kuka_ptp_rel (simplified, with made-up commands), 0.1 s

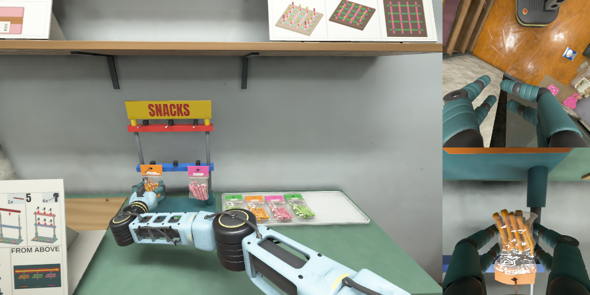R joints 73 5 -89 48 -7 -75 10, 751 -154 123, 84 -52 -14, 53 85 0, 44, tips 18 -30 132, 19 30 132, -19 30 131, -19 -30 131. L joints 82 103 -61 104 98 -115 2, 301 523 207, -10 -1 -100, -100 1 10, 18, tips 19 -15 116, 19 -49 131, -19 -43 131, -19 -7 118. Torso joints 634. Base. Head -34 24. Camera 130 -49 548, 76 -51 -41, -56 -83 0

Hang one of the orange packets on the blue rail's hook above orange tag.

R: GRIP(40.6)
